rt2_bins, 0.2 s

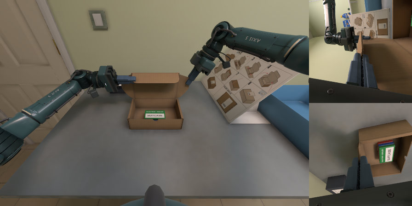R 602 -152 162, 4 42 -91, -100 -1 -5, 2. L 563 88 190, 1 -100 -1, 38 1 -93, 2. Base. Head 0 38. Camera 116 0 416, 79 0 -61, 0 -100 0

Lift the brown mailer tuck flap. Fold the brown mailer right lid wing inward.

0 128 128 128 128 128 128 255 132 127 121 128 72 128 255 128 128 128 128 128
